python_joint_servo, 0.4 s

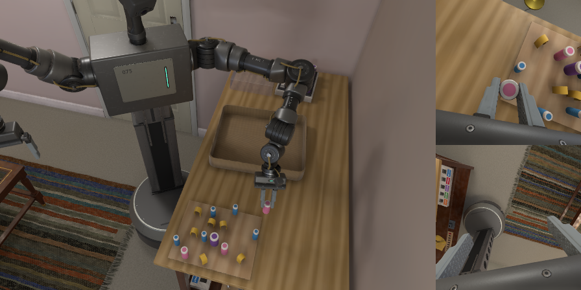R joints -17 139 28 108 -75 44 134, 432 -425 471, 0 0 -100, 0 -100 0, 110. L joints 95 51 -112 100 -44 -13 -67, 627 331 166, 47 -18 -86, -36 -93 0, 25. Torso joints 856. Base. Camera 1154 -26 1194, -63 19 -75, 29 96 1
right.servo_j([-0.297, 2.431, 0.493, 1.882, -1.305, 0.775, 2.340])
right.gripper.move(0.110)
left.servo_j([1.651, 0.893, -1.956, 1.737, -0.760, -0.235, -1.163])
left.gripper.move(0.025)
torso.move(0.856)
base.move(0.000, 0.000, 0.000)

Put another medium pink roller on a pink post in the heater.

right.servo_j([-0.299, 2.427, 0.494, 1.888, -1.302, 0.768, 2.346])
left.servo_j([1.678, 1.151, -1.992, 1.958, -0.789, -0.351, -1.095])
left.gripper.move(0.019)
torso.move(0.859)
